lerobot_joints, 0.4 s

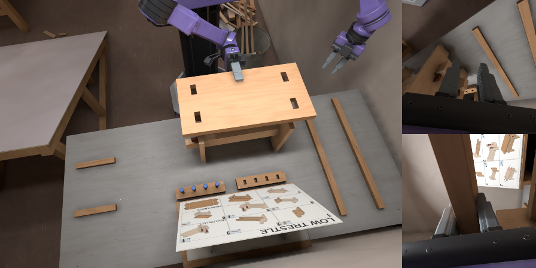R joints 107 -8 47 109 -111 -139 101, 507 32 299, 99 -5 10, 10 -1 -100, 29. L joints 109 82 66 99 -48 -87 -8, 488 404 244, 13 -29 -95, 73 67 -11, 30. Torso joints 766. Base. Camera 981 -172 1031, -39 4 -92, 20 98 -4
{"right_j1.pos": 106.7, "right_j2.pos": -8.0, "right_j3.pos": 47.0, "right_j4.pos": 108.9, "right_j5.pos": -110.9, "right_j6.pos": -138.5, "right_j7.pos": 101.1, "right_grip.pos": 31, "left_j1.pos": 109.0, "left_j2.pos": 82.2, "left_j3.pos": 65.9, "left_j4.pos": 99.2, "left_j5.pos": -48.2, "left_j6.pos": -86.6, "left_j7.pos": -7.8, "left_grip.pos": 32, "t1.pos": 766.2, "forward.pos": 0.0, "left.pos": 0.0, "turn_left.pos": 0.0}

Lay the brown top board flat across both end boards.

{"right_j1.pos": 105.9, "right_j2.pos": -8.1, "right_j3.pos": 46.9, "right_j4.pos": 108.3, "right_j5.pos": -110.1, "right_j6.pos": -141.4, "right_j7.pos": 103.0, "right_grip.pos": 19, "left_j1.pos": 109.2, "left_j2.pos": 82.5, "left_j3.pos": 65.9, "left_j4.pos": 99.6, "left_j5.pos": -48.3, "left_j6.pos": -86.7, "left_j7.pos": -7.6, "left_grip.pos": 32, "t1.pos": 766.5, "forward.pos": 1.5, "left.pos": 0.0, "turn_left.pos": 0.1}
